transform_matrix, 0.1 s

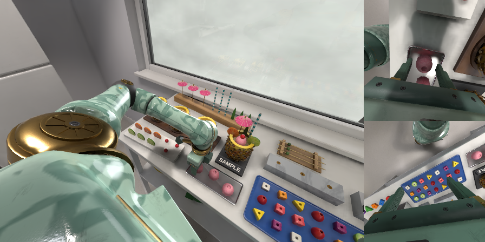R 375 -165 251, 0 1 -100, 0 100 1, 110. L 353 263 31, 1 -1 -100, 96 27 1, 60. Base. Head 52 42. Camera 108 65 569, 46 58 -68, 78 -62 0
right matrix: -1.000 0.000 0.001 0.375 0.000 1.000 0.008 -0.165 -0.001 0.008 -1.000 0.251; gripper: 0.110
left matrix: -0.271 0.963 0.011 0.353 0.963 0.271 -0.006 0.263 -0.009 0.008 -1.000 0.031; gripper: 0.060
base: 0.000 0.000 0.000
head: 0.901 0.741

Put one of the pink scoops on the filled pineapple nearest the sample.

left matrix: -0.272 0.962 0.012 0.352 0.962 0.272 -0.007 0.262 -0.010 0.010 -1.000 0.031; gripper: 0.036
head: 0.899 0.741
